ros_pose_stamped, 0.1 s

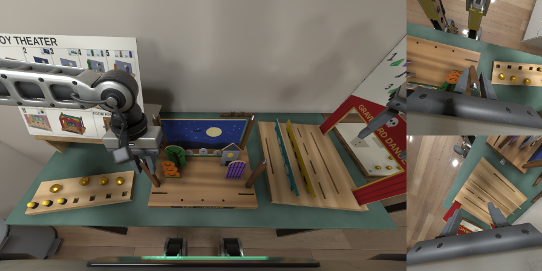R 289 -366 282, -1 1 -100, 71 71 0, 60. L 287 150 165, -24 0 -97, 1 100 0, 26. Base. Head 0 52. Camera 115 0 526, 61 0 -79, 0 -100 0
right_pose: {position: {x: 0.2888, y: -0.3663, z: 0.2821}, orientation: {x: -0.384, y: -0.923, z: -0.001, w: 0.005}}
right_gripper: {position: 0.0602}
left_pose: {position: {x: 0.2870, y: 0.1505, z: 0.1650}, orientation: {x: -0.002, y: -0.993, z: -0.002, w: 0.121}}
left_gripper: {position: 0.0260}
base: {forward: 0.0000, left: 0.0000, turn_left: 0.000}
head: {pan: 0.001, tilt: 0.909}

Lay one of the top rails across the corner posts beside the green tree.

right_pose: {position: {x: 0.2928, y: -0.3613, z: 0.2891}, orientation: {x: -0.388, y: -0.922, z: -0.001, w: 0.005}}
left_pose: {position: {x: 0.2870, y: 0.1505, z: 0.1730}, orientation: {x: -0.002, y: -0.993, z: -0.001, w: 0.120}}
base: {forward: 0.0000, left: 0.0001, turn_left: 0.000}
head: {pan: 0.001, tilt: 0.908}
